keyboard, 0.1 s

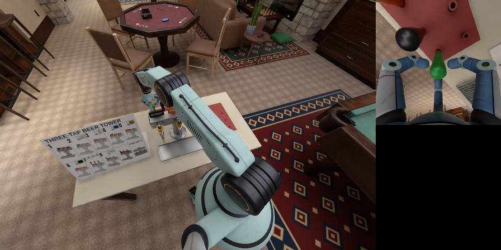R -254 698 588, 0 100 0, -74 0 -67, 40, tips 0 -28 133, 24 14 132, -24 14 133. Base. Camera 788, 0 85 53, 100 0 0

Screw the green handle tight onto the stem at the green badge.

> x9 thumb 0 3 0 index -1 -1 0 middle 1 -1 0
